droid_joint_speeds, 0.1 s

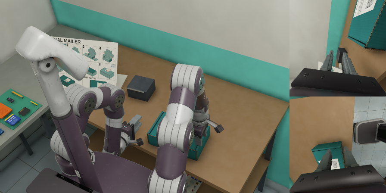R joints -9 38 5 115 -3 18 -80, 446 -130 166, 10 0 -100, -100 -3 -10, 40. L joints -7 34 79 88 9 -103 93, 438 175 145, 99 3 -14, -14 0 -99, 30. Torso joints 782. Base. Camera -414 -498 1311, 59 43 -69, 50 -86 -11

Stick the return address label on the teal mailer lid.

[0.00, 0.00, 0.00, 0.00, 0.00, 0.00, 0.00, 0.58, 0.00, 0.00, 0.00, 0.00, 0.00, 0.00, 0.00, 0.68, 0.000, 0.000, 0.000, 0.00]
